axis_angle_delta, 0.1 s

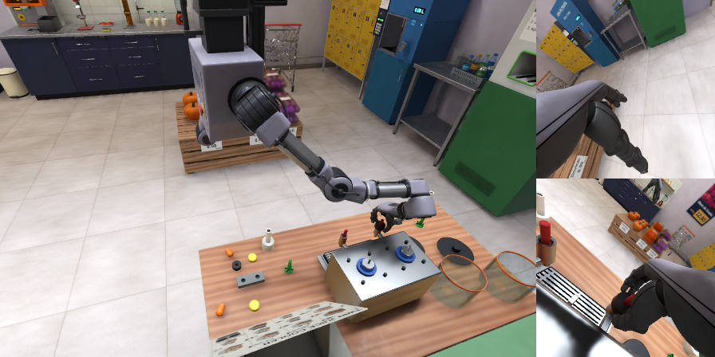R 528 -353 200, 0 0 -100, -9 100 0, 43, tips 15 18 125, 23 76 126, 5 75 125, -11 40 66, -27 38 59. L 340 340 292, 0 0 -100, -87 -50 0, 96, tips 15 12 123, 26 -105 124, 5 -106 125, -16 -106 122, -40 -102 103. Base. Camera -174 -871 1038, 28 72 -64, 94 -34 3

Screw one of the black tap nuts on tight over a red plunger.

right position: 0.1 0.0 0.1; rotation: 0.00 0.00 -1.00 0.5; gripper: 3.4; thumb: 0.0 0.5 0.0; index: -0.1 -0.6 0.0; middle: 0.0 -0.5 0.0; ring: 0.0 0.0 0.0; little: 0.0 0.0 0.0
left position: 0.0 0.0 0.0
